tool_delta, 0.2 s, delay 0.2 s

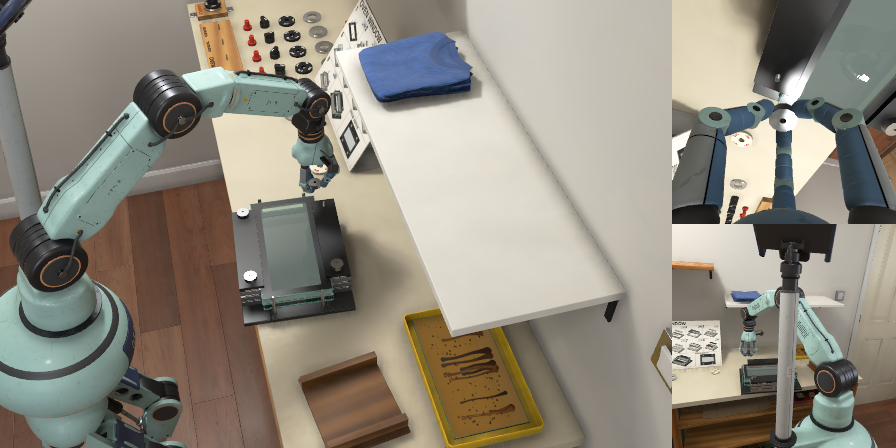R -91 1352 1396, 0 100 0, -100 0 -4, 22, tips 0 -19 145, 15 9 146, -17 10 146. Base. Camera 1491, -2 73 68, 100 3 0

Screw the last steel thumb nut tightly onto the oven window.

R515481498501500466485t500520490i476486484m525486484
